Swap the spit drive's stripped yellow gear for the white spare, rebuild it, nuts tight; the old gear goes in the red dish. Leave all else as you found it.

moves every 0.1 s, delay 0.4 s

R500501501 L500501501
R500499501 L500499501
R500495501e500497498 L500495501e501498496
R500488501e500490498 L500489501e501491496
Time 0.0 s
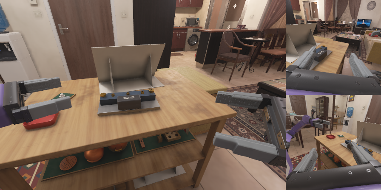C531 R533543299410507543540474588094e632591232 L448542323578507562561513422094e364587236

R500481501e500483498 L500481502e501483496
R500474501e500477499 L500474501e500477498
R500470502e500474500 L500470501e500474499
R500469502e500472500 L500469501e500473499
R500470502e500473499 L500471502e500474498
R500472501e500474498 L500472502e500474497
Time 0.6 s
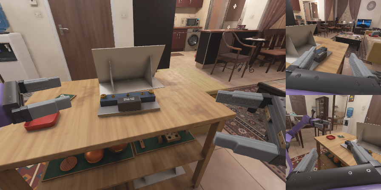C531 R533542298410507543540474588094e632591233 L448542322578507562561513422094e364587236

R500474501e500476498 L500474502e501476497
R500477501e500479498 L500476501e501479496
R500479502e500481498 L500479501e501481496
R500480502e500483497 L500480501e501482496
R500477502e500479497 L500478501e500480496
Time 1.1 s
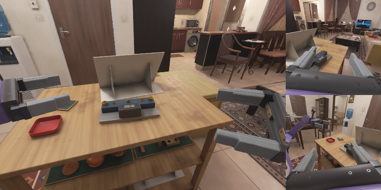C531 R533541299410507543540474588094e632589233 L448540323578507562561513422094e364586237

R500476501e500479498 L500477501e501480496
R500477501e500480498 L500478502e500480496
R500478501e500481498 L500478502e501482496
R500479502e500481497 L500479502e500481496
R500478502e500480498 L500478501e501480496
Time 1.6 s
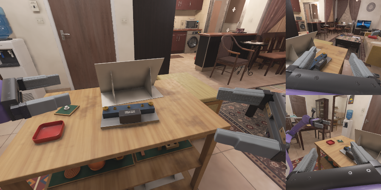C531 R533541299410507543540474588094e632589233 L448540323578507562561513422094e364586237

R499479501e500482497 L500479501e501481496
R499477501e500480498 L500477501e500480496
R500477501e500480497 L500477502e500480496
R500478502e500481497 L500478502e500481496
R500480502e499482496 L500480502e500482495
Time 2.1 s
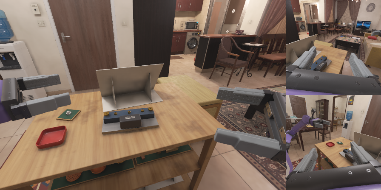C531 R533541299410507543540474588094e632589233 L448540323578507562561513422094e364585237

R500485502e499486495 L500484501e500485493
R500491501
R500496501
hold
hold
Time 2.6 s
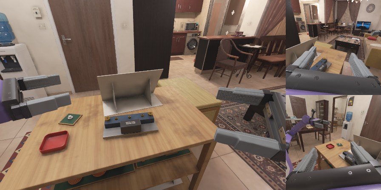C531 R533541299410507543540474588094e632589234 L448540323578507562561513422094e364586237

hold
B507500504
B521500510
B537501518
B550501524
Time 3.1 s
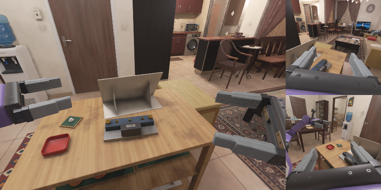C531 R533543299410507543540474588094e632591233 L448542323578507562561513422094e364587237

L499503507 B557501527
R499501503 B558501527
B554501527
B544501522
B530501515
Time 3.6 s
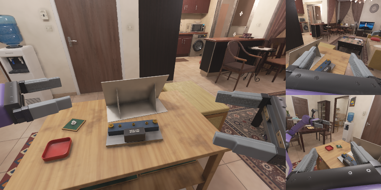C531 R533543299410507543540474588094e632591233 L448542323578507563561513422094e363587237

B514500507
hold
hold
hold
L500502504
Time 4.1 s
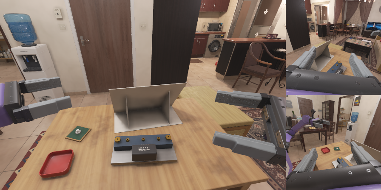C531 R533543299410507543540475588094e632590232 L448542323578507562561513422094e364587235

hold
hold
hold
R499509509489501499497 L504511507502501510496
R497518518478503498493 L507522514503502521492
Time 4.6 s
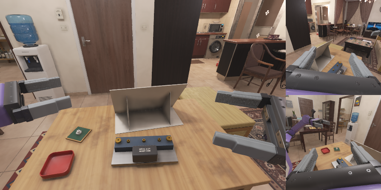C531 R533543299410507543540474588094e632591233 L448542323578507562561513422094e364587237

R496527528466505497500 L511534520505505532500
R495533533458508496496 L514541523506507539495
R495536536454511496500 L515546524507510543500
R495538536453514495496 L515548525506513544495
R496540536453517494500 L514550525505516544500
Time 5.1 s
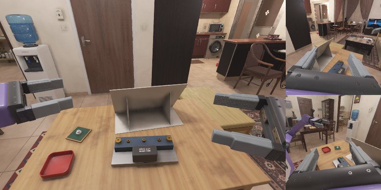C531 R533544301410511543540481590087e632589234 L449544324578512562560519422086e364585238

R497541536454519494496 L513551525504518543495
R497542536455522493500 L513553524503521542500
R497542536457525493496 L513554524502523541495
R497543536459527492500 L513555523500525539500
R497544536461530491496 L512556523499527538495
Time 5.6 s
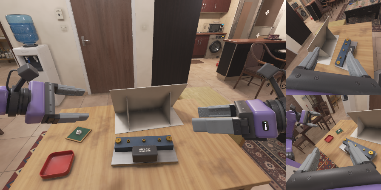C531 R531558313418541539553530579079e631575243 L455561333569548555529551419076e366572250

R498545536462532490500 L512557522497529536500
R498546535464534489496 L512558522495531535495
R499546535466535488500 L512559522493532533500
R498547535469537487496 L511559522491533532496
R499548536471538486500 L511558521489533529500
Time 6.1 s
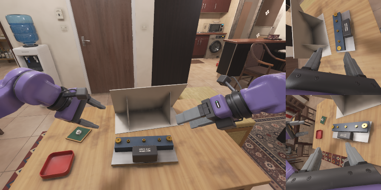C531 R530574327434569531575558531067e624559256 L460581342548579538473554420061e376558266

R499548535474540485496 L510555520488532526500
R499549535476541484500 L508546516489526520500
R499549534479541483497 L507535513492520514500
R499548534482541483500 L504523509495513509500
R499545531485539483500 L502515506497508506497
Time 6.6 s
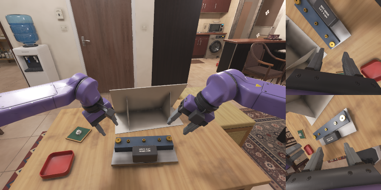C531 R529591340459589519583545468059e609547271 L464603350519597515424524440052e395550285

R499537526489532485500 L501508504498504503497
R499528520493524488500
R499519513496515492500
R500513509498510495497
R500507506499505497497
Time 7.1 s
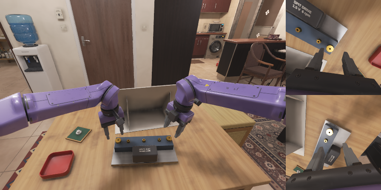C531 R529610352487599506558512419052e588543287 L467617354501600501408501461049e410551295

R500504504
hold
hold
hold
hold
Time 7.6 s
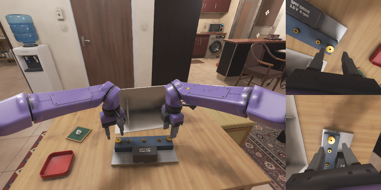C531 R529617357500600501538501407049e577546293 L467617354500600500407500462049e411552296

hold
hold
R500502502 L500502502
R500503503 L500503503
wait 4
R502510504500500500492 L503510505500500500492
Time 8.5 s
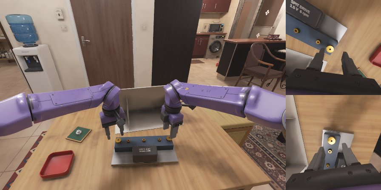C531 R529618358500600500538500407049e576546294 L467618354500600500407500462049e411552296

R503519506499500500489 L505519508500500500489
R505527507 L506527509
R504530508 L505530509
R503529506 L503528506
R501525503 L502524503
R500519502 L501518502
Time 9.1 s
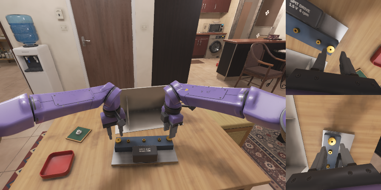C531 R530620358500600500538500407038e576547295 L468619355500600500407500462038e412553297

R500514502 L501514502
hold
hold
hold
R500502501500500500462 L500502501500500500462
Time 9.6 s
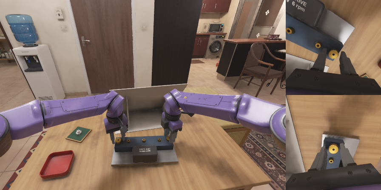C531 R531629360500600499538499407038e577551297 L469629357500600500407500462038e414558299

hold
hold
hold
hold
hold
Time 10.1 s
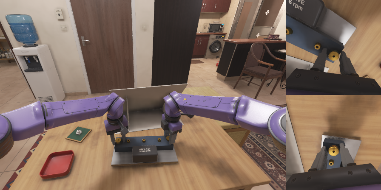C531 R531631360500600499537499407027e577552297 L469631357500600500407500462036e414558300

R499501502500478501500 L501502502499477500500
R499501502500456501500 L501502502499454500500
R499501502500437501500 L501502502500435500500
R499501502500429500500 L501502502500427500500
R500501502500426500500 L501502502500424500500
R500501502500425500500e508496495 L501501502500423500500
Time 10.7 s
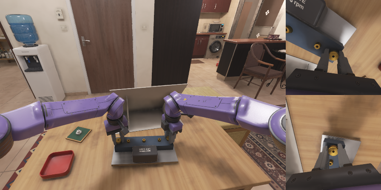C531 R531631360500600500546500411026e577552297 L469631357500600500411500454026e414558300

R500501502500425500500 L501501502500422500500
R500501502500425500500 L501501502500422500500
R500501502500425500500 L501501502500422500500
R500501502500425500500 L501502502500423500500
R500501502500425500500 L501502502500423500500
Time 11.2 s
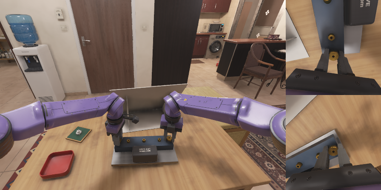C531 R531631360500600500599500484026e579554298 L469631357500600500487500401026e414558300

R500501502500425500500 L501501502500422500500
R500501502500425500500 L501501502500422500500
R500501502500425500500 L501501502500422500500
R500501502500425500500 L501501502500422500500
R500501502500425500500e506494496 L501502502500422500500
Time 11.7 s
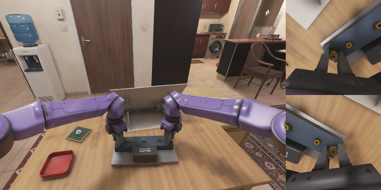C531 R531631360500600500566500575026e580555298 L469631357500600500578500437026e414558300

R500501502500425500500 L501502502500423501500
R500501502500425500500 L501501502500423501500e498490495
R500501502500425500500 L501501502500423501500
R500501502500425500500 L501501502500423500500
R500501503500425500500 L501501502500423500500
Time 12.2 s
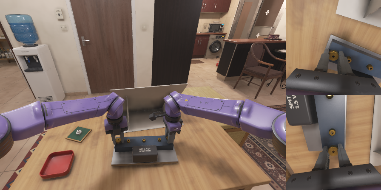C531 R531631360500600500473500596026e581557298 L469631357500600500594500535026e414558300

R500501503500428500500 L501502502500423500500
R500501503500447500500 L501501502500423500500
R500501503500469500500 L501501502500423500500
L501501502500423500500
L501501502500426500500
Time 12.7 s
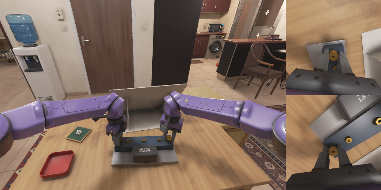C531 R531631360500600500404500530026e581557298 L469631357500600500518500598026e414557299

L501501502500445500500
hold
R500501503500500500500
hold
hold
